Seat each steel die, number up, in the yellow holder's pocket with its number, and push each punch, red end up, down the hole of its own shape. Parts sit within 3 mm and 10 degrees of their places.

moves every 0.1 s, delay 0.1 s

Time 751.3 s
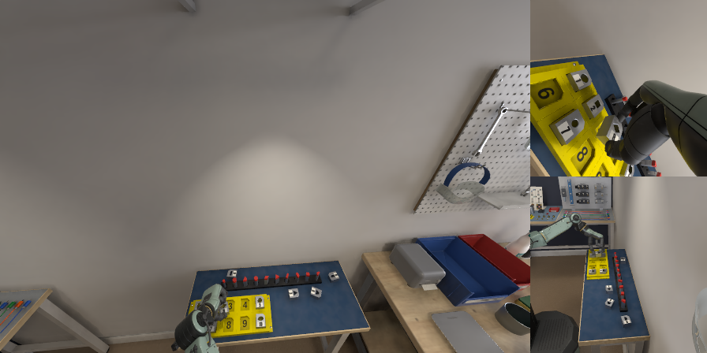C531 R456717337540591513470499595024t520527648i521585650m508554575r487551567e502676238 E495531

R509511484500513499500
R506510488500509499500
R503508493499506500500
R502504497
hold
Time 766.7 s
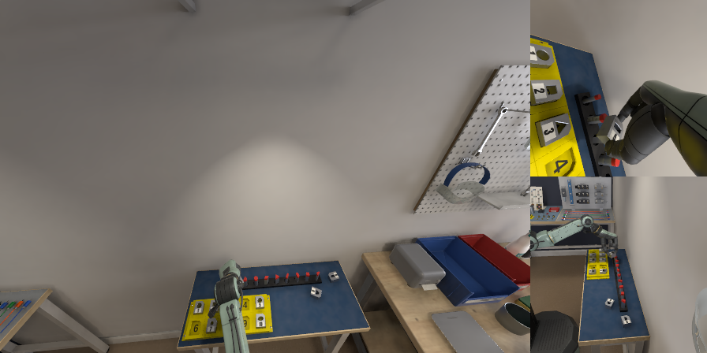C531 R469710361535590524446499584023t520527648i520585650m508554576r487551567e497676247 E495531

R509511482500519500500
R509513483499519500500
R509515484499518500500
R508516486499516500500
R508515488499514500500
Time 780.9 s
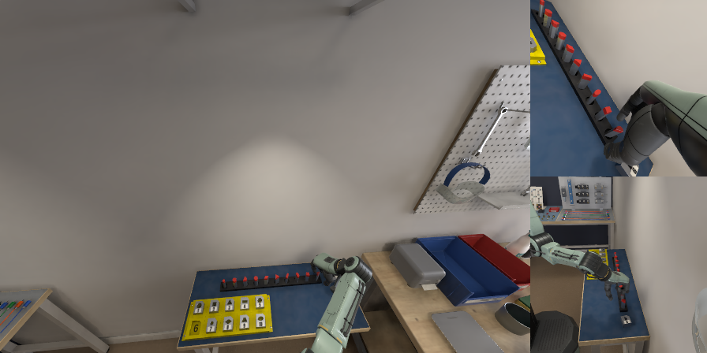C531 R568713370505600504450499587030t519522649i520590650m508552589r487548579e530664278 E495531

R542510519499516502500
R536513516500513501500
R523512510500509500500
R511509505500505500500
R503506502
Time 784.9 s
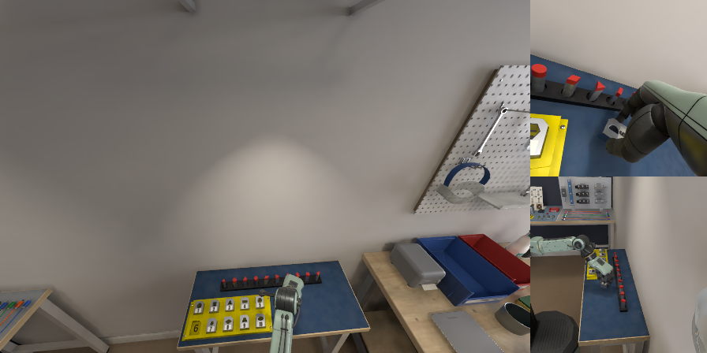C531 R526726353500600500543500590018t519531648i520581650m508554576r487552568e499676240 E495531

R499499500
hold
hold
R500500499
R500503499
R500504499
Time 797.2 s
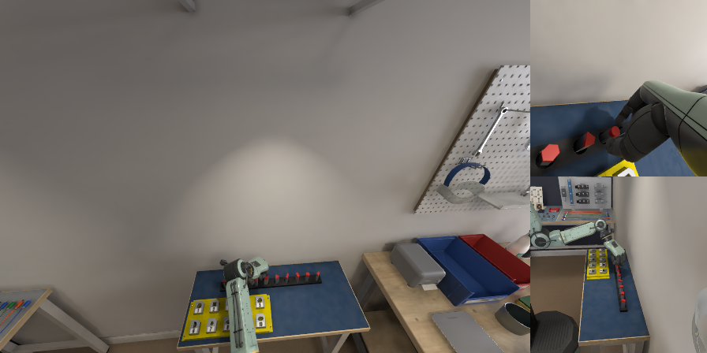C531 R489721371501600499565500576016t520531649i520581650m508552590r487548580e494674263 E495531

R500505500t500501500i500498500
Rt500504499i500496499m500500498r500500499
Rt501508498i501493498m500499496r500500496
Rt501511498i502491498
Ri501493498m500500496r500500496
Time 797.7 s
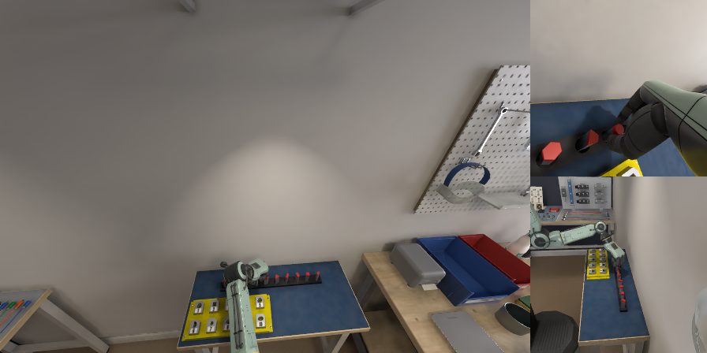C531 R489723371500600500565500576006t520538648i521574649m508552588r487548578e494674262 E495531

R500497500m500500496r500500497
R500493500i500493498m500500496r500500497
R497487497500499500500t500507498i501493498m500500496r500500497
R490483489500496499500m500500496r500501497
R480483480499493499500t500508498m500500496r500501497
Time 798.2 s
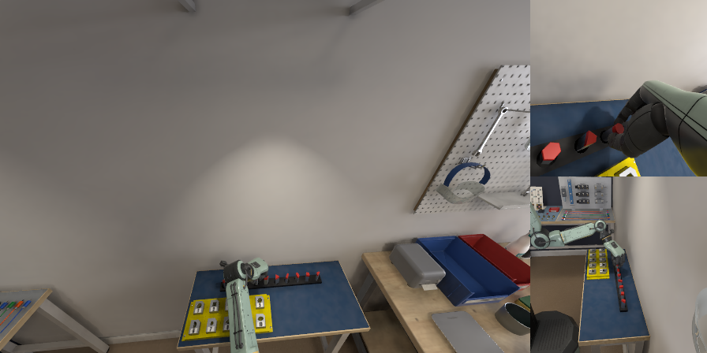C531 R489720371500600500564500577004t520539648i521573649m508552582r487548573e494674262 E495531

R470485475499491499500
R462489475499489499500m500501497r500501497
R457492479499489500500
R455495482499490500500
R453496485500490501500i501492498m500501499r499502499
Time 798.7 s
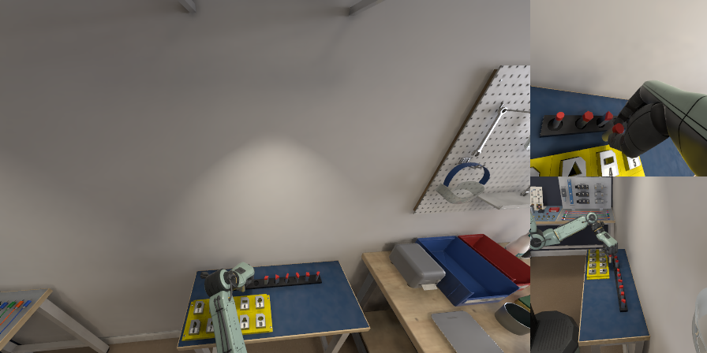C531 R472713359503600499550499586004t520540648i521573649m508553577r487550568e493675255 E495531

R453497486500489501500
R453497486500489501500
R453498486500490502500
R453499487500490502500
R455501488500490501500
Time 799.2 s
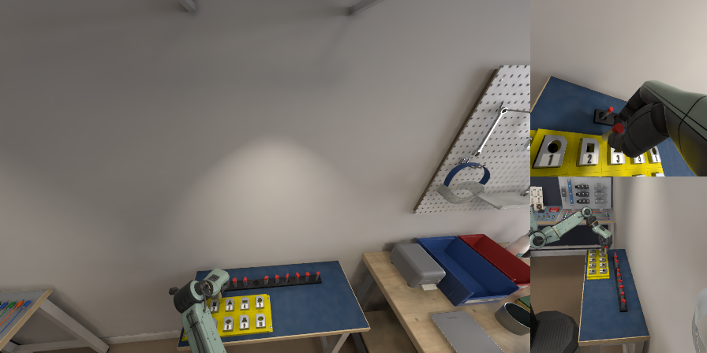C531 R446711351502600501532499595004t520540648i521573649m508554576r486552567e490675254 E495531

R461503489500491501500
R470504491500494502500
R481505494499496502500
R491504497
R497502499500499501500
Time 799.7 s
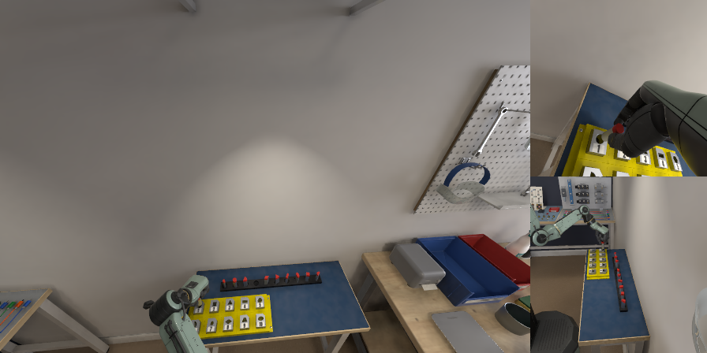C531 R427714345501600501519499598004t520540648i521573649m508554576r486552567e485675255 E495531

hold
hold
hold
R500501500
R500503500501500500500
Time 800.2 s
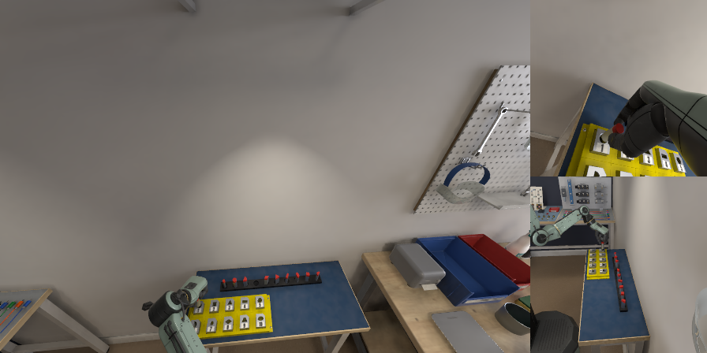C531 R426714345500600501518499598004t520540648i521573649m508554576r486552567e486675255 E495531

R500505500
R500505500
R500505500
R501505500
R501505500
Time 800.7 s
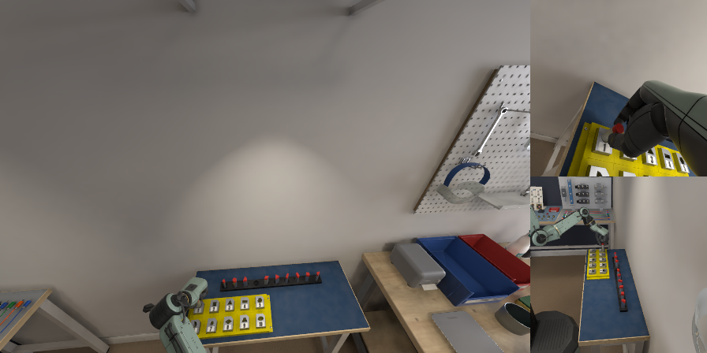C531 R426717345500600502518498598004t520540648i521573649m508554576r486552567e486675254 E495531

R500505500
R500505500
R500505500
R500505500
R500505500
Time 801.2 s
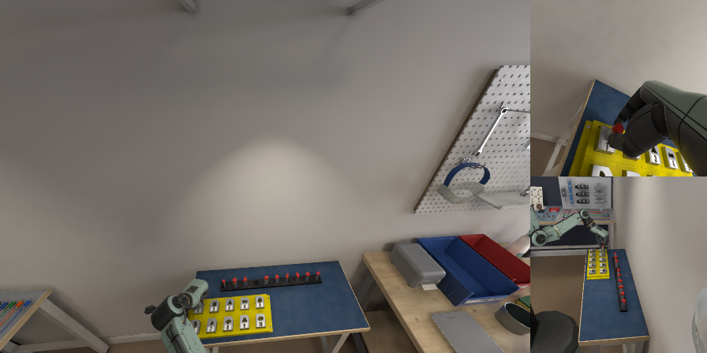C531 R426720345500600502518498598004t520540648i521573649m508554576r486552567e486675254 E495531

R500505500
R500505500
R500504500
R500502500
hold
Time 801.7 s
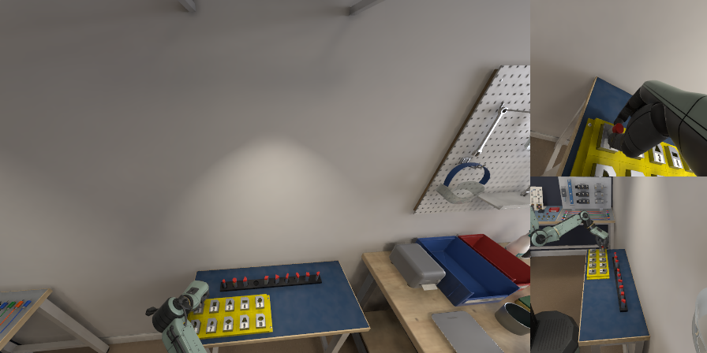C531 R426723345500600502518498598004t520540648i521573649m508554576r486552567e487675254 E495531

Rt502508498
hold
R500501500t501506499i501494499
R500500500t500502500i500498500
R500499500t499500500i500501500
Rt500499500
R500499500i500501499
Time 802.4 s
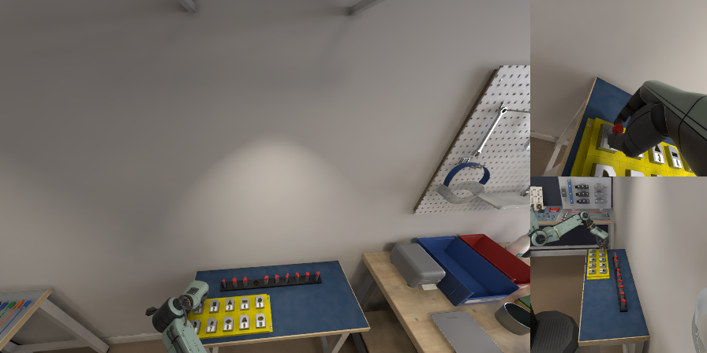C531 R426722345500600502518498598006t520539649i521574650m508554576r486552567e487675254 E495531

R500494500t500499500
R501489500t500499500i500502500
R505483503t500499499i500501500
R512480507499501500500t500499499i500501500
R523483514499502500500t500497500i499503500
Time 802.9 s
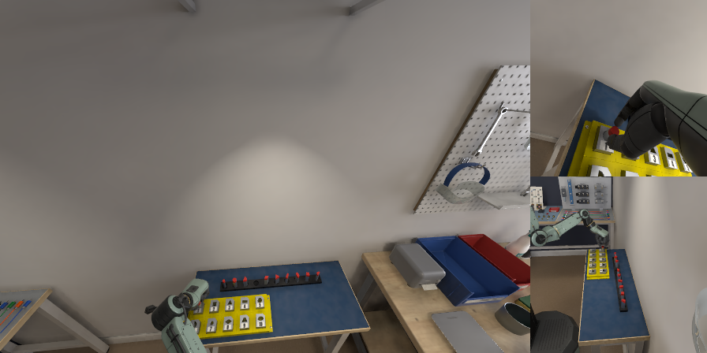C531 R427718345500600502518498598008t519537648i521576649m508554576r486552567e487675254 E495531

R534489521499503500500t500495501i499504501m500499506r500498505
R540493525500504500500i499504501m500499507r501497508
R541495526500504500500m500499508r501497508
R541497526500504499500t500498500i500501500m500500503r500499506
R540498525500504499500m499500503r500500505
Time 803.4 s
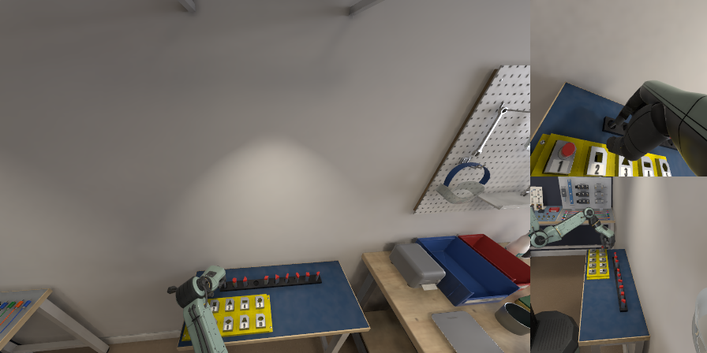C531 R447712358499600500525500597015t519532649i520580650m509552584r487549575e490675257 E495531

R536500523500504499500m499500503r500500503
R531501519500504500500r500500502
R522503513m500500503
R512504508m500500503
R505502503501501499500
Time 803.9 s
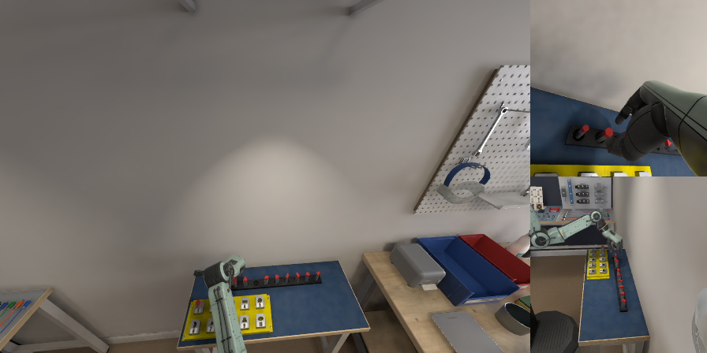C531 R464712368499600499530501595016t519531649i520581650m508552587r486549579e491674261 E495531

hold
R499500500
hold
R499502500
R498509500
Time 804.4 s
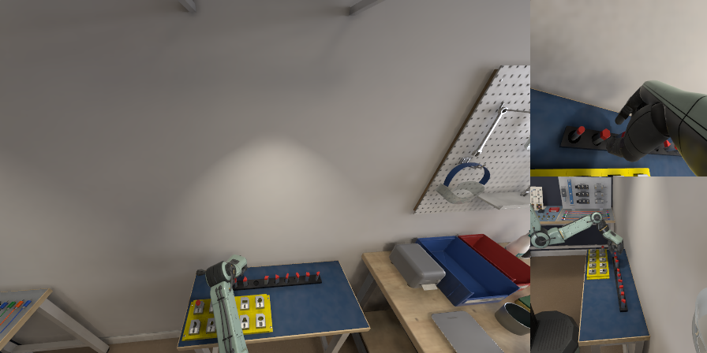C531 R465713369500600500531500595016t519531649i520581650m508552589r486549579e491674261 E495531

R496516501
R496518501
R497516501t500502500i500499500
R499513500t500505500i500495500
R500509500500500500500t500509500i500492500
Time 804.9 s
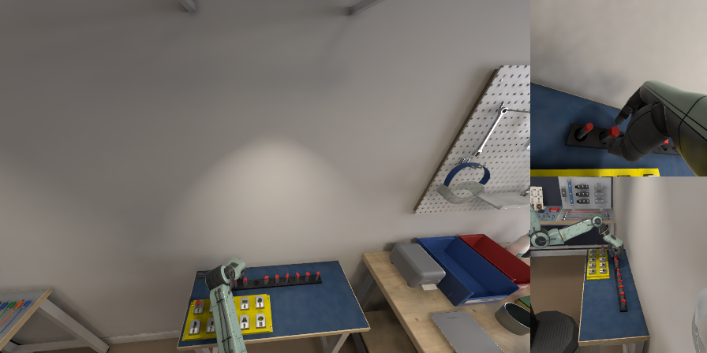C531 R463721369500600500531500595015t519532649i520581650m508552589r486549579e491674260 E495531

R501505500t500505500i500495500
Rt500504500i501495500
Rt500500499i500499500
Rt501504499i501495499m500500499r500500499
R500498500t501508498i501492498m500500496r500500496
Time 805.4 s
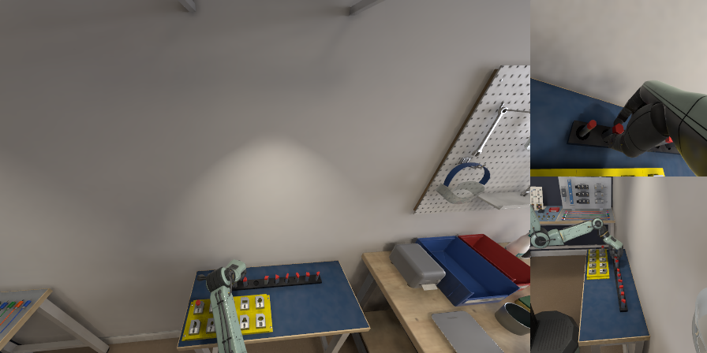C531 R463723369500600500531500595005t519538648i521573650m508552589r486549579e491674260 E495531

R500493500t501510498i501490497
R501488499500501500500m500500496r500500496
R508483492500506500500t501510497m500500496r500500497
R515479485501512500500i502491497m500500496r500500497
R522483481501516500500m500500496r500501497
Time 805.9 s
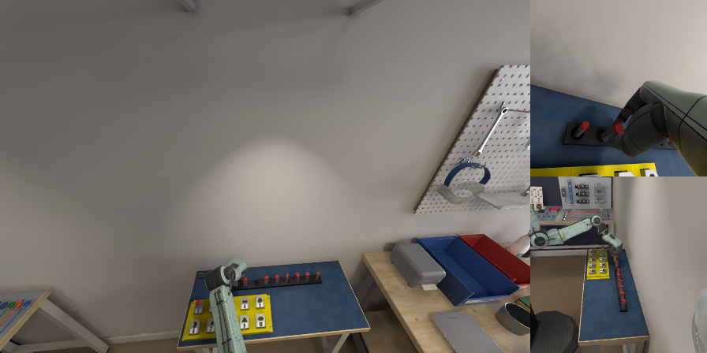C531 R466717367500600500537500593003t520540648i521572650m508552583r486549574e492675259 E495531

R527489480500518500500
R529493482499519499500m500500496r500501497
R530496483499519499500
R530498484500519499500t501509498m500501497r500501497
R530499484500518499500
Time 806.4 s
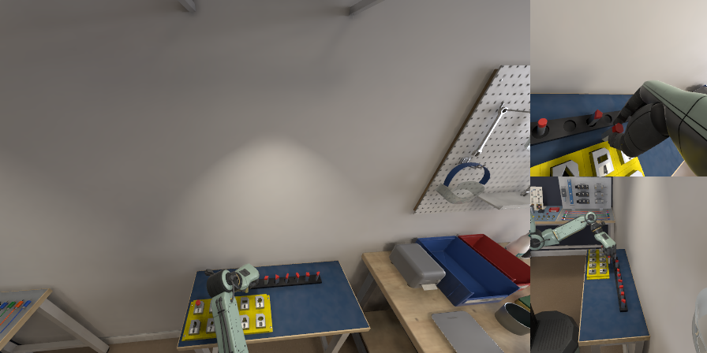C531 R482712356500600502569499573003t520540648i522572650m508553577r486550569e495676252 E495531

R529500485499517499500
R525502487499515499500m500501499r500501499
R517504491500511499500
R510504494500507500500
R505502497
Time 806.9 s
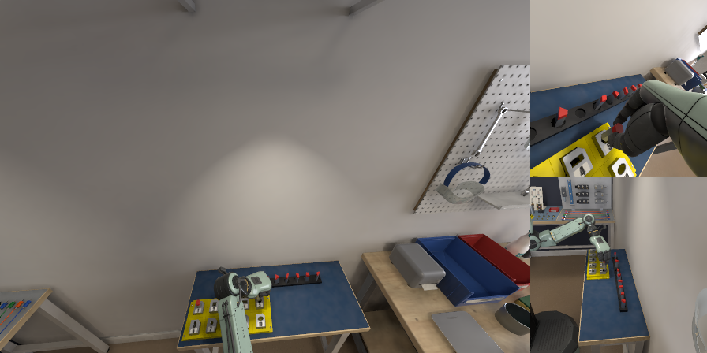C531 R493713350501600501583498555004t520540648i522572650m508554576r486552568e496676250 E495531

R502500499499501499500
R500500500
hold
R500500500
R501502500499502500500
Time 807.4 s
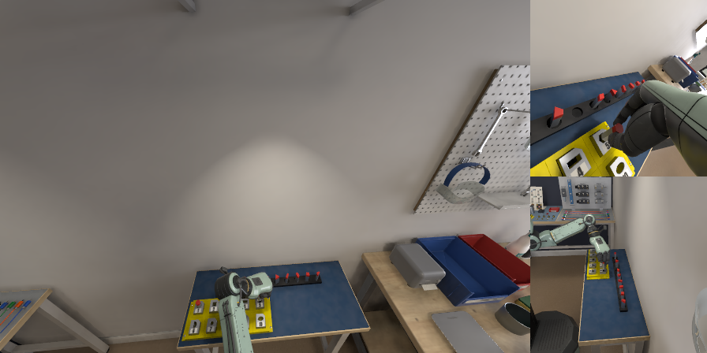C531 R494713350502600500585498553004t520540648i522572650m508554576r486552568e496676250 E495531

R501504500499503500500
R500505501
R500505500500501501500
R500505500
R500505500
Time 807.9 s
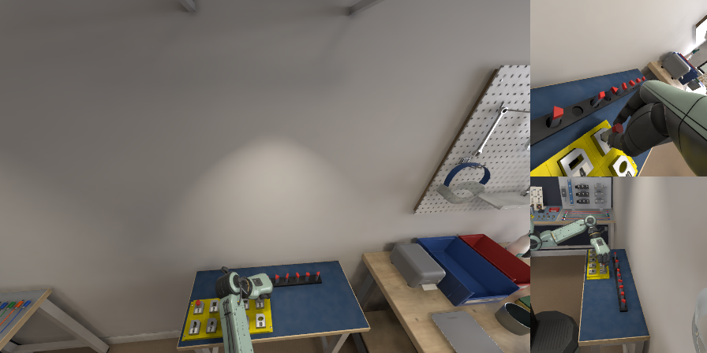C531 R494716350501600499586500551004t520540648i522572650m508554576r486552568e496676251 E495531

R500505500
R500505500
R500505500
R500505500
R500505500
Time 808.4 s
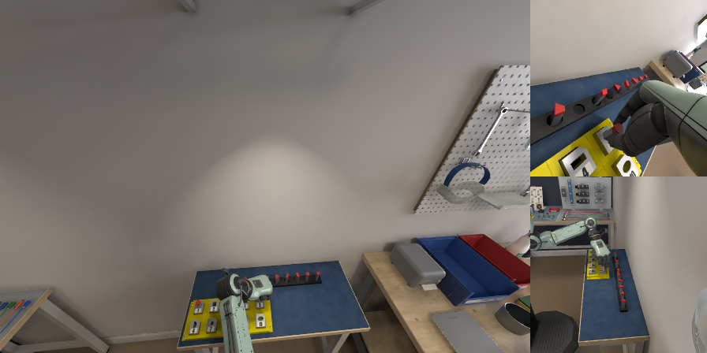C531 R494719350501600499586500551004t520540648i522572650m508554576r486552568e496676251 E495531

R500505500
R500506500
R500505500
R500504499
hold
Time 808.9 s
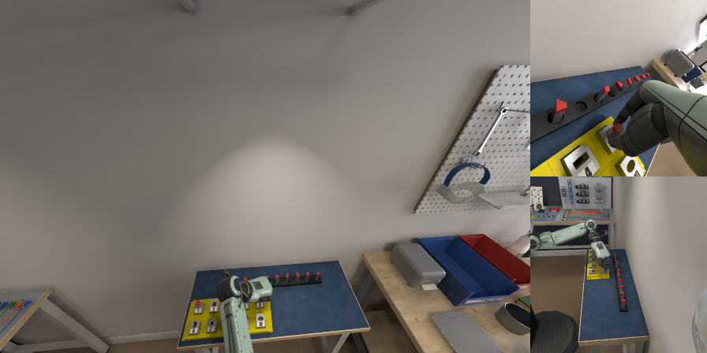C531 R494722350501600500586500551004t519540648i522572650m508554576r486552568e496676250 E495531

R500501500
hold
hold
Rt501507498i500494498
R500499500t500502500i500498500
Rt500499500i500501500
